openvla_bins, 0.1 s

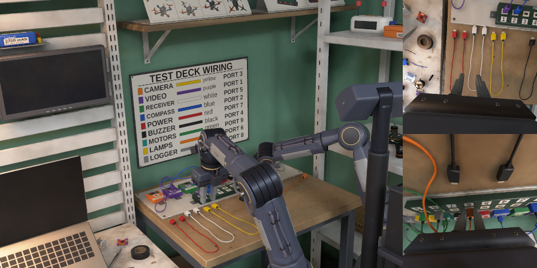R 163 185 1893, -34 51 79, -85 20 -49, 15. L 22 212 1552, -7 88 48, 84 -20 49, 27. Base. Camera 821, -5 -95 -32

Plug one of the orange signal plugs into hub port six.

128 126 128 127 128 128 60 128 128 128 128 128 128 63 128 128 128
